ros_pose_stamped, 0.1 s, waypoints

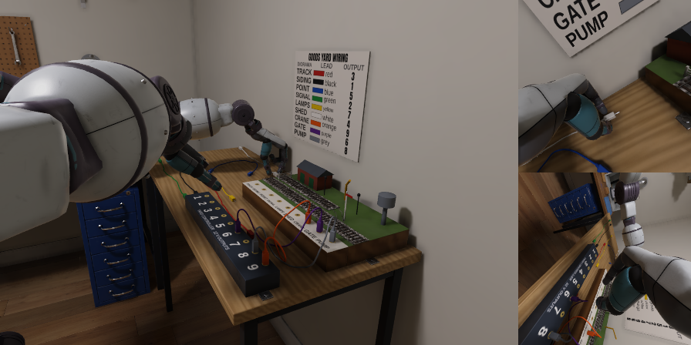R 621 -154 182, 67 1 -74, -1 100 0, 17, tips 21 32 153, 23 84 155, 9 54 93. L 1005 263 20, -1 -9 -100, -100 5 1, 9, tips 21 -37 154, 23 -79 155, 8 -54 93. Base. Camera 417 -832 445, 41 85 -33, 90 -43 1
right_pose: {position: {x: 0.6207, y: -0.1536, z: 0.1819}, orientation: {x: -0.007, y: 0.934, z: 0.001, w: 0.358}}
right_gripper: {position: 0.0171}
right_thumb: {thumb_x: 0.0212, thumb_y: 0.0316, thumb_z: 0.1531}
right_index: {index_x: 0.0227, index_y: 0.0844, index_z: 0.1549}
right_middle: {middle_x: 0.0090, middle_y: 0.0538, middle_z: 0.0926}
left_pose: {position: {x: 1.0050, y: 0.2633, z: 0.0204}, orientation: {x: 0.689, y: -0.724, z: 0.029, w: 0.034}}
left_gripper: {position: 0.0095}
left_thumb: {thumb_x: 0.0214, thumb_y: -0.0366, thumb_z: 0.1535}
left_index: {index_x: 0.0235, index_y: -0.0787, index_z: 0.1547}
left_middle: {middle_x: 0.0083, middle_y: -0.0541, middle_z: 0.0932}
base: {forward: 0.0000, left: 0.0000, turn_left: 0.000}

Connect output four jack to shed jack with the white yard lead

right_pose: {position: {x: 0.6208, y: -0.1543, z: 0.1822}, orientation: {x: -0.003, y: 0.934, z: 0.000, w: 0.358}}
right_gripper: {position: 0.0173}
right_thumb: {thumb_x: 0.0208, thumb_y: 0.0314, thumb_z: 0.1531}
right_index: {index_x: 0.0222, index_y: 0.0846, index_z: 0.1548}
right_middle: {middle_x: 0.0090, middle_y: 0.0538, middle_z: 0.0927}
left_pose: {position: {x: 1.0053, y: 0.2634, z: 0.0154}, orientation: {x: 0.690, y: -0.723, z: 0.028, w: 0.035}}
left_gripper: {position: 0.0088}
left_thumb: {thumb_x: 0.0214, thumb_y: -0.0372, thumb_z: 0.1529}
left_index: {index_x: 0.0233, index_y: -0.0793, index_z: 0.1548}
left_middle: {middle_x: 0.0082, middle_y: -0.0541, middle_z: 0.0933}
base: {forward: 0.0000, left: 0.0001, turn_left: 0.000}
